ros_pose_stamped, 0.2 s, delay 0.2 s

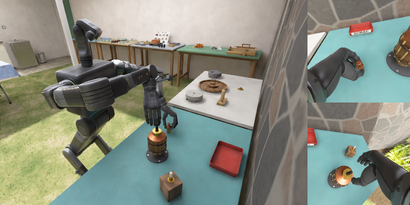R 436 -51 244, 2 -2 -100, 56 -83 3, 58, tips 15 10 124, 21 83 125, 4 84 125, -12 84 122, -27 86 109. L 433 138 59, 6 -42 -90, -99 -14 0, 21, tips 15 -28 124, 21 -65 125, 4 -64 125, -12 -59 122, -28 -61 109. Base. Camera 709 -621 688, -39 78 -49, 90 43 -2
right_pose: {position: {x: 0.4357, y: -0.0511, z: 0.2440}, orientation: {x: 0.956, y: 0.294, z: 0.009, w: 0.012}}
right_gripper: {position: 0.0581}
right_thumb: {thumb_x: 0.0151, thumb_y: 0.0103, thumb_z: 0.1244}
right_index: {index_x: 0.0209, index_y: 0.0832, index_z: 0.1255}
right_middle: {middle_x: 0.0041, middle_y: 0.0835, middle_z: 0.1253}
right_ring: {ring_x: -0.0124, ring_y: 0.0839, ring_z: 0.1217}
right_little: {little_x: -0.0275, little_y: 0.0858, little_z: 0.1087}
left_pose: {position: {x: 0.4329, y: 0.1382, z: 0.0585}, orientation: {x: 0.737, y: -0.639, z: 0.165, w: 0.145}}
left_gripper: {position: 0.0211}
left_thumb: {thumb_x: 0.0154, thumb_y: -0.0283, thumb_z: 0.1242}
left_index: {index_x: 0.0212, index_y: -0.0652, index_z: 0.1251}
left_middle: {middle_x: 0.0037, middle_y: -0.0636, middle_z: 0.1252}
left_ring: {ring_x: -0.0123, ring_y: -0.0586, ring_z: 0.1217}
left_little: {little_x: -0.0280, little_y: -0.0611, little_z: 0.1089}
base: {forward: 0.0000, left: 0.0000, turn_left: 0.000}

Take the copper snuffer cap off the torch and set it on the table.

right_pose: {position: {x: 0.4323, y: -0.0413, z: 0.2312}, orientation: {x: 0.963, y: 0.269, z: 0.002, w: 0.000}}
right_gripper: {position: 0.0580}
right_thumb: {thumb_x: 0.0152, thumb_y: 0.0100, thumb_z: 0.1244}
right_index: {index_x: 0.0209, index_y: 0.0837, index_z: 0.1256}
right_middle: {middle_x: 0.0041, middle_y: 0.0837, middle_z: 0.1253}
right_ring: {ring_x: -0.0124, ring_y: 0.0842, ring_z: 0.1217}
left_pose: {position: {x: 0.4327, y: 0.1377, z: 0.0413}, orientation: {x: 0.738, y: -0.638, z: 0.165, w: 0.145}}
left_gripper: {position: 0.0065}
left_thumb: {thumb_x: 0.0163, thumb_y: -0.0343, thumb_z: 0.1222}
left_index: {index_x: 0.0210, index_y: -0.0619, index_z: 0.1243}
left_middle: {middle_x: 0.0038, middle_y: -0.0611, middle_z: 0.1242}
left_ring: {ring_x: -0.0124, ring_y: -0.0586, ring_z: 0.1217}
left_little: {little_x: -0.0278, little_y: -0.0606, little_z: 0.1089}
base: {forward: 0.0000, left: -0.0001, turn_left: 0.000}
